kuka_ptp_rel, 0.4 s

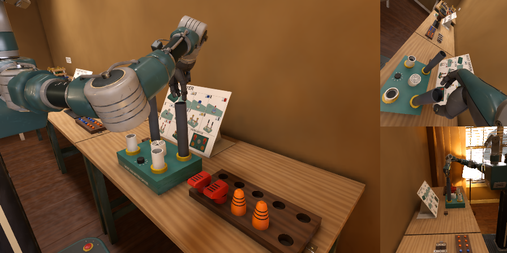R joints 88 75 -68 98 118 -85 -49, 474 -292 310, 4 -3 -100, 26 96 -1, 50, tips 16 13 125, 24 79 126, 6 78 126, -10 42 58, -22 41 52. Torso joints 611. Base. Camera 0 -892 498, 60 71 -37, 75 -66 -5

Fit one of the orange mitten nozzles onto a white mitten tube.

PTP_REL {A1 -3.23, A2 8.06, A3 1.00, A4 -3.71, A5 0.06, A6 0.89, A7 -1.12}
GRIP(67.8)
SET_thumb({thumb_x -0.5, thumb_y -2.8, thumb_z 0.0})
SET_index({index_x 0.0, index_y 3.2, index_z 0.0})
SET_middle({middle_x 0.0, middle_y 3.6, middle_z 0.0})
SET_ring({ring_x 0.1, ring_y -0.5, ring_z 4.9})
SET_little({little_x 0.3, little_y -0.7, little_z 4.2})
